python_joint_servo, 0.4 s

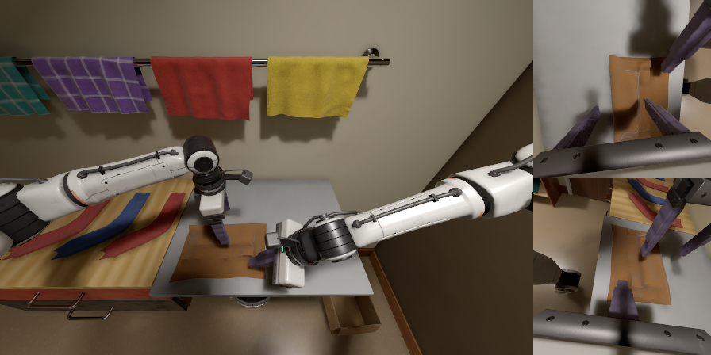R joints 92 31 -120 124 48 -34 27, 357 33 804, 17 57 -80, 98 -10 14, 0. L joints 74 34 -80 102 75 -92 -16, 461 126 835, 5 -2 -100, -99 -14 -5, 103. Torso joints 321. Base. Head 0 42. Camera 154 0 1297, 74 0 -67, 0 -100 0
right.servo_j([1.599, 0.537, -2.098, 2.171, 0.834, -0.591, 0.479])
right.gripper.move(0.000)
left.servo_j([1.299, 0.592, -1.391, 1.778, 1.314, -1.600, -0.276])
left.gripper.move(0.103)
torso.move(0.321)
base.move(0.000, 0.000, 0.000)
head.move(0.002, 0.733)

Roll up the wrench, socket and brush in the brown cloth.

right.servo_j([1.626, 0.493, -2.137, 2.139, 0.882, -0.533, 0.368])
left.servo_j([1.308, 0.545, -1.406, 1.713, 1.348, -1.620, -0.415])
torso.move(0.323)
